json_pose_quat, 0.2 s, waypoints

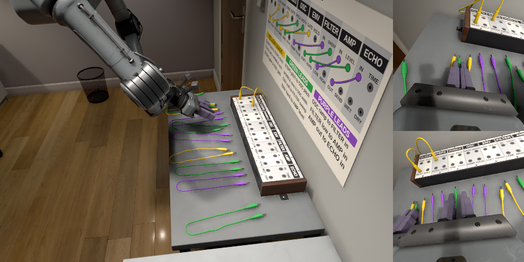R 438 -76 76, 81 1 -59, 1 -100 0, 16. L 436 85 18, 87 2 -50, 2 -100 0, 6. Base. Camera 340 -974 729, 3 78 -63, 100 -8 -5
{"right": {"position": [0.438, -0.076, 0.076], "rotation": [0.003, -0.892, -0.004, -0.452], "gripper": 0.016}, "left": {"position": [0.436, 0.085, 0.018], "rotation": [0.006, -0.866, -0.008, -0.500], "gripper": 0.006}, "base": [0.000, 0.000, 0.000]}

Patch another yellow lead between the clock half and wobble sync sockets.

{"left": {"position": [0.436, 0.086, 0.019], "gripper": 0.036}}
